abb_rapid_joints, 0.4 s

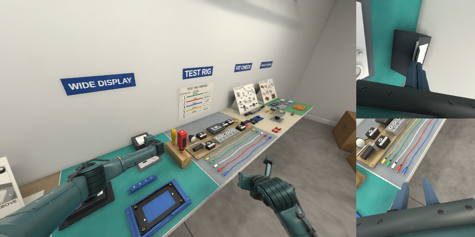R joints 11 22 -22 125 1 -87 34, 486 -208 152, 71 -7 -70, -10 -99 0, 30. L joints 57 20 -72 51 -5 -69 7, 695 328 93, 63 64 -44, 31 31 90, 0. Torso joints 452. Base. Camera 119 16 607, 87 15 -47, 17 -98 0
T_ROB_R: MoveAbsJ [11.0,22.2,-21.6,124.8,1.0,-86.9,34.3], vmax, fine, tool0;
T_ROB_R: g_MoveTo 30.2;
T_ROB_L: MoveAbsJ [57.3,20.5,-72.2,50.7,-4.6,-69.5,7.1], vmax, fine, tool0;
T_ROB_L: g_MoveTo 0.2;
Set_torso [451.6];
Set_base [0.0,0.0,0.0];

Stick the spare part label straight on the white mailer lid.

T_ROB_L: MoveAbsJ [59.5,22.7,-70.6,54.6,-2.7,-71.6,3.2], vmax, fine, tool0;
T_ROB_L: g_MoveTo 0.3;
